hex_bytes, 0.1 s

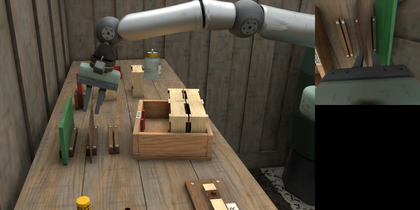R -185 341 817, -27 96 -5, -95 -28 -14, 23. Camera 437, 0 37 93, 100 -1 0

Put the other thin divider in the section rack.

8067FF80E800800800DDB
